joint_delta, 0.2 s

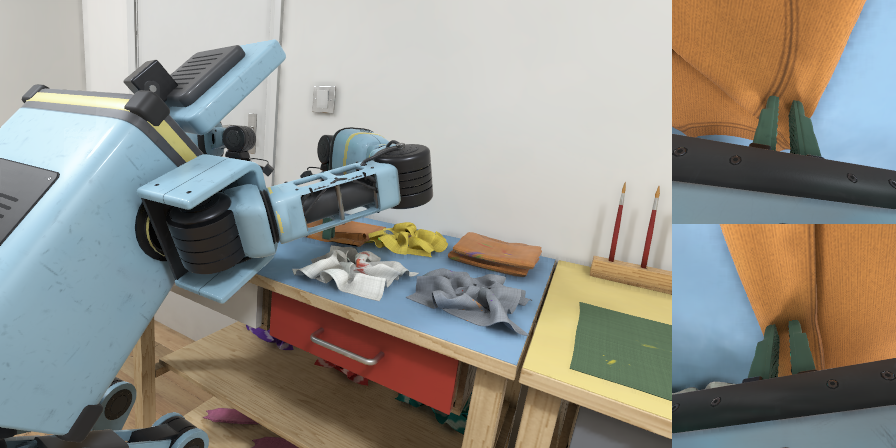R joints -26 139 80 101 107 -91 -39, 554 -201 797, 1 0 -100, 99 14 1, 13. L joints 146 26 -88 99 104 -96 -8, 531 86 797, 0 -1 -100, -99 -15 0, 13. Torso joints 158. Base. Camera -298 -696 1058, 85 47 -23, 50 -86 9

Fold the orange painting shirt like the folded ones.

R503499499524503506527499 L507517492526506508502500 B500500500
